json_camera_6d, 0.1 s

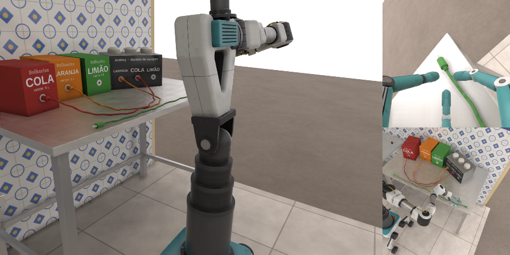R 111 -280 1691, 17 35 92, -19 93 -32, 28, tips 0 -20 200, 17 10 200, -18 10 200. Base. Camera 1178, 4 -94 -33
{"arm": {"position": [0.111, -0.280, 1.691], "rotation": [0.966, 0.122, -0.229, -0.193, 0.928, -0.318], "gripper": 0.028, "thumb": [0.000, -0.020, 0.200], "index": [0.017, 0.010, 0.200], "middle": [-0.018, 0.010, 0.200]}, "base": [0.000, 0.000, 0.000]}

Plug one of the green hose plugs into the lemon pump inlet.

{"arm": {"position": [0.111, -0.273, 1.714], "rotation": [0.934, 0.153, -0.323, -0.255, 0.919, -0.300], "gripper": 0.028, "thumb": [0.000, -0.020, 0.200], "index": [0.017, 0.010, 0.200], "middle": [-0.017, 0.010, 0.200]}, "base": [0.000, 0.000, 0.000]}
